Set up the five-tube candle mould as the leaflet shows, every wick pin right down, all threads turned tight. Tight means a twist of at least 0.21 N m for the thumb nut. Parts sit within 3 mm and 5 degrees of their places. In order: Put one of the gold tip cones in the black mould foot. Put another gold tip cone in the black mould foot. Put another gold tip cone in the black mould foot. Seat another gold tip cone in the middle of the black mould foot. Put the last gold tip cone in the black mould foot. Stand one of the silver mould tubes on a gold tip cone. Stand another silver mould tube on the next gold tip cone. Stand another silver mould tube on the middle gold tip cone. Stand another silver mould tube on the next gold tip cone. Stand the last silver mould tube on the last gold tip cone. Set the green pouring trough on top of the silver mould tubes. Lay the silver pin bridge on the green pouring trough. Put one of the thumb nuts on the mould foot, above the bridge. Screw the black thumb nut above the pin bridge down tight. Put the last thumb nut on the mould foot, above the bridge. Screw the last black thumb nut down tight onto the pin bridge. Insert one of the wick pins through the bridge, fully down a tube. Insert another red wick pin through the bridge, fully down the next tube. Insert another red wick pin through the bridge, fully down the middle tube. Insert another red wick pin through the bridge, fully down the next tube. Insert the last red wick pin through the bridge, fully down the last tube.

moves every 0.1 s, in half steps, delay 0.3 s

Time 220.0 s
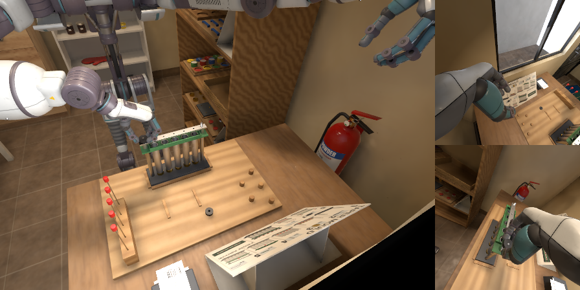C545 R441639397499600500597501525020t521536653i533577654m509577653e306581375 L594551383447585504479483596042t522473653i530411655m506411654e539545470

R502498501498578499500
R502498501498586499500
R502498501498590499500
R502498501497592500500e585544494
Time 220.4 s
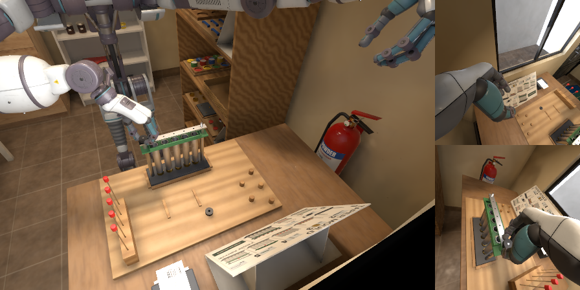C545 R441639397499600501596501471020t521537653i534577654m509578654e304585376 L594551383447585504479483596042t522473653i530411655m506411654e539545470

R502496501497580500500
R502496501497558500500i499492498
R502498501498534503500t501507498i499496499m500497499
R502498501498512503500t501500500i500501500m500499500
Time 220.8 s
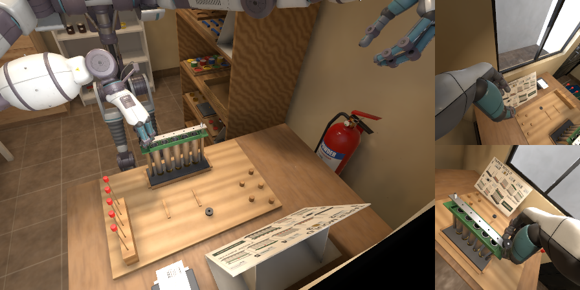C545 R441639397501600501559501420020t521537653i534578654m509578654e315595376 L594551383447585504479483596042t522473653i530411655m506411654e539545470

R500498500499492502500t500499500m500501500
R499498502499476502500i500501500e475480496
R499498502499454502500t500500499i500501500m500501500
R500500500500428500500t500499500i500502500m500502500
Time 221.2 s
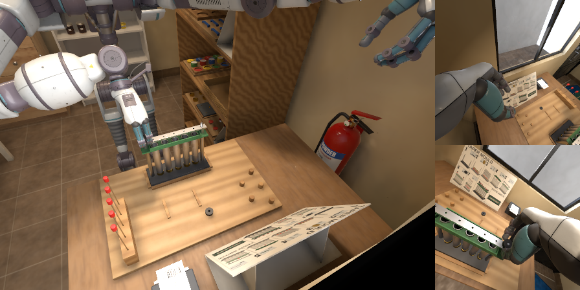C545 R441639397500600500542500409023t521535653i534578654m509578654e325599376 L594551383447585504479483596042t522473653i530411655m506411654e539545470

R498502499502410501500t500498500m500503500e414458504
R496500499503406500500i500502500m500502499
R498500499503410500500
R498500503504416498500i500497499e463456499
